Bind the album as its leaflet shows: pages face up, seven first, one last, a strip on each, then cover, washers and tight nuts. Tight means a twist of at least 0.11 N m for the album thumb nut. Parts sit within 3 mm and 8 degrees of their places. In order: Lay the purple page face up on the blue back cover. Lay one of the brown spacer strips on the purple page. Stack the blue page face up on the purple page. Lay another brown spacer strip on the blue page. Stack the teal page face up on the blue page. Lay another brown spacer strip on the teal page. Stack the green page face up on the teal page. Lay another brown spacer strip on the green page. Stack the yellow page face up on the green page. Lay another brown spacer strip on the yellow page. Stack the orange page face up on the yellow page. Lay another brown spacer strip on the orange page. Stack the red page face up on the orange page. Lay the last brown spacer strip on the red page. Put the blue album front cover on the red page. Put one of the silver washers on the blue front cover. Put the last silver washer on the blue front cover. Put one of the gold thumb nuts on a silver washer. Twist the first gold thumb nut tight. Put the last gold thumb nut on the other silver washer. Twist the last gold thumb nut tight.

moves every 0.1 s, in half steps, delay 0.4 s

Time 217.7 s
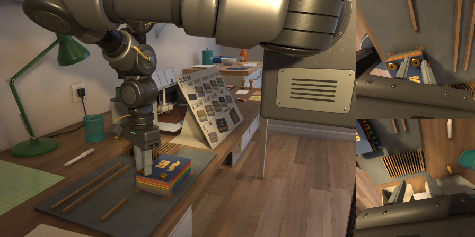C517 R461558499501600500410501544050e521466507 L474589428500600500431500572029e449484385

L500500500500386500500
L500500497500386500500e499512494
L500500500500388500500
L500500500500388500500
L500500500500388500500
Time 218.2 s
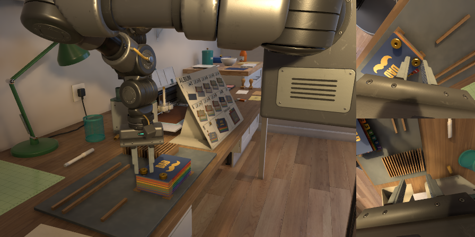C517 R461558499501600500410501544050e521466507 L474589429500600500403500477029e448488383

Re500498500 L500500500500386500500e500510500
L500500500499386502500
L500500500500386500500
L503500500500386500500
L500500500500386500500e500510500
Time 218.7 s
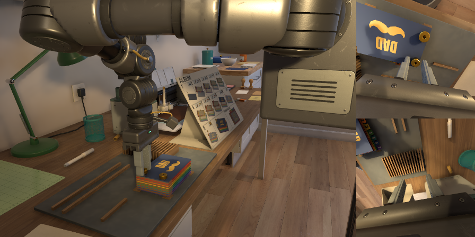C517 R461558499501600500410501544050e521466507 L474589428500600500471500404029e447492381

L500500500500386500500e500490507
L500500500500386500500e499488504
L502500501500388500500
Re500500500 L500498500500386500500e500508497
L501498498500386500500
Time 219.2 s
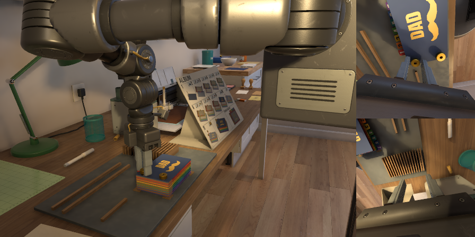C517 R461558499501600500410501544050e521466507 L474589428500600500568500427029e447495380

L501500498500394500500
L500502500501426498500
L500500500500464500486
hold
L502500501500502500500
